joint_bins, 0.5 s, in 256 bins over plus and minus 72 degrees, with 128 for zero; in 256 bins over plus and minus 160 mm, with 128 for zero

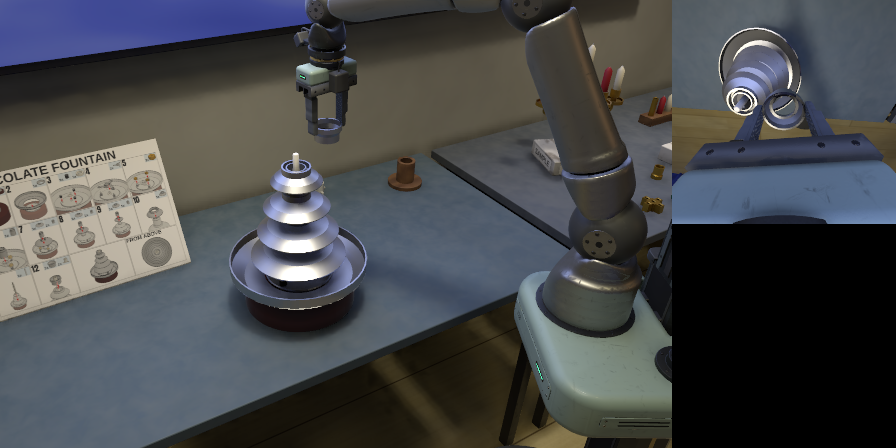R joints 33 22 2 83 -1 75 19, 499 -278 391, 0 0 -100, -76 -64 0, 59. Torso joints 505. Base. Camera 476 828 874, 0 -84 -54, -100 -1 1

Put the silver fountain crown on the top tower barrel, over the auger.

116 135 131 119 127 130 142 107 128 128 128 128
